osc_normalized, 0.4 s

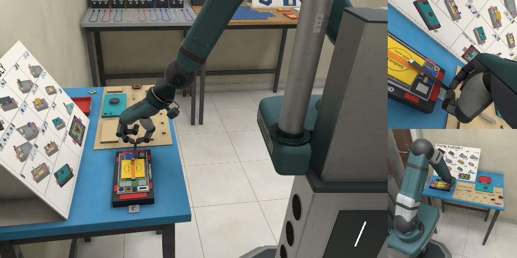R 86 534 31, 2 4 -100, 5 100 4, 0, tips 18 36 106, 19 54 108, 6 44 68. Base. Camera -661 408 542, 85 -4 -53, -3 -100 3

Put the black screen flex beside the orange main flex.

[0.000, 0.000, 0.000, 0.000, 0.000, 0.000, 1.00, 0.000, 0.000, 0.000, 0.000, 0.000, 0.000, 0.000, 0.000, 0.000, -0.418, 0.001, -0.002]
